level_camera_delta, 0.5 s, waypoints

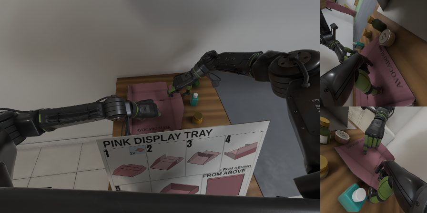R 87 552 436, -14 99 -3, -96 -14 -23, 30, tips 15 17 108, 15 80 110, 6 44 74, -10 40 66, -22 39 60. L -50 559 328, -6 92 38, -98 1 -19, 49, tips 10 -3 124, 12 -90 125, 6 -43 74, -10 -41 65, -21 -40 59. Base. Head 2 56. Camera 574, 0 83 56, 100 0 0

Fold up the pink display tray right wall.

R486516491500500500503t500497500m500500500r500500500l500500500 L496514500498500501503t505502500i503497500m500500500r500500499l500500500
